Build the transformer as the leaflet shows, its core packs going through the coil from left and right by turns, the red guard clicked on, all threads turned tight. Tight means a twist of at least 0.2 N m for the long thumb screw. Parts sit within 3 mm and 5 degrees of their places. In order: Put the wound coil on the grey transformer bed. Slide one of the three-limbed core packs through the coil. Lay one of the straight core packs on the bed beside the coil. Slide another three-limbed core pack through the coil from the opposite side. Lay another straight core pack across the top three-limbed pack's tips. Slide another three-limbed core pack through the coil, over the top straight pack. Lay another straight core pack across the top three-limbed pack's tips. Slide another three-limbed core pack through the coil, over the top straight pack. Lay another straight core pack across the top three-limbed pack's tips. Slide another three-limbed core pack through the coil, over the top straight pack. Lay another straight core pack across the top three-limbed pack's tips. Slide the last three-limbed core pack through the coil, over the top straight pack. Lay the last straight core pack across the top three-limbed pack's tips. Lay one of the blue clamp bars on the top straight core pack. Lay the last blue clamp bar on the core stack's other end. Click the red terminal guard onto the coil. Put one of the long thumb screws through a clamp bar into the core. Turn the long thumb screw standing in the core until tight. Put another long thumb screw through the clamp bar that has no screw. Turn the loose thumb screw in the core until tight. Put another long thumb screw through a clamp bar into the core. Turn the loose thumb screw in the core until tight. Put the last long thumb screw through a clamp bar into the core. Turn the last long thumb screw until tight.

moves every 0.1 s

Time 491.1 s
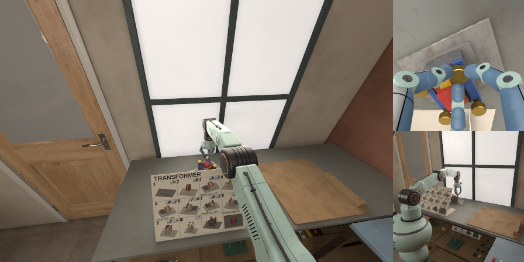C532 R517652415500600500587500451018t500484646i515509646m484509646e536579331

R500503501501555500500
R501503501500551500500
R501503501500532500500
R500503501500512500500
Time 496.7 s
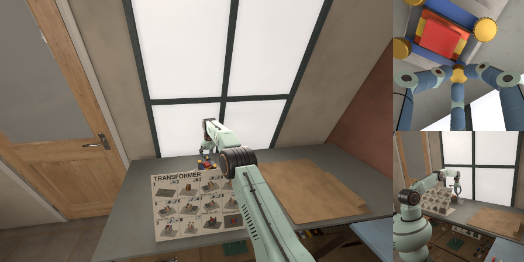C532 R517652415500600499453501588018t500483646i515507646m485507646e536580331

R500503502501555500500
R500503501500555500500
R500503501500554500500
R500503501501555499500
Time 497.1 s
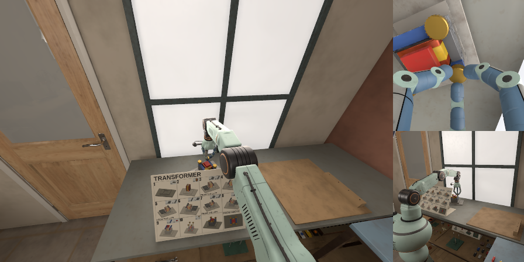C532 R517652415500600500542500591017t500483646i514507646m485507646e536579331

R500503501501555499500
R500503501500555500500
R500503501500555500500
R500503501500554500500
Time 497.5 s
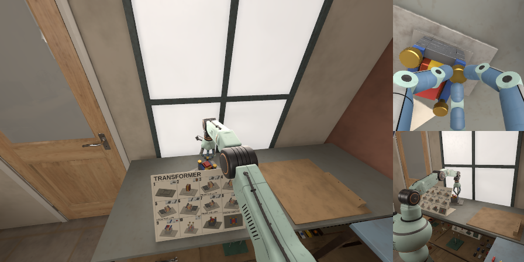C532 R517652415500600500595500531017t500483646i514508646m484507646e536579331

R500503501501555500500t500504499i494499498
R500503501500555500500
R500503501500556500500
R500503501500555499500
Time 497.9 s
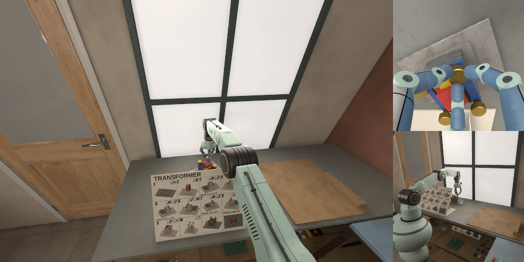C532 R517652415499600500587501451017t500484646i514509646m484508646e536578331

R500503501500555499500
R500503501500551500500
R500503501500532500500
hold
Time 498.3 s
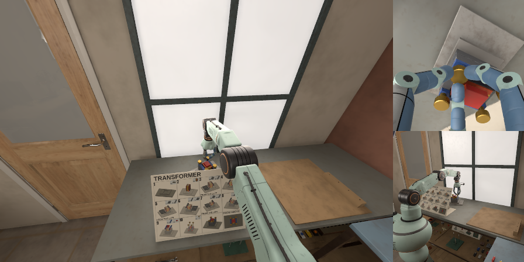C532 R517652415500600500546500411017t500484646i514509646m484508646e536579331

hold
hold
R500499500t500501500i497498499m503498499
R500496500500497500500t500499500i499500500m500499500
R500496500500478500500t500498500i502501500m498501500
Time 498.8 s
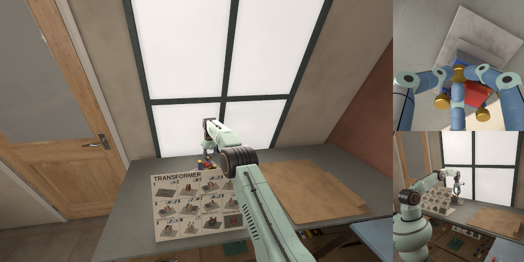C532 R517652415500600500547500412016t500485646i513509646m485508646e536578331

R500497500500458500500t500496500i504502500m496502500
R500499500500449500500t500496500m497502500
R500500500500447500500t500497501i503501501m498502501
R500500500500446501500t500498501
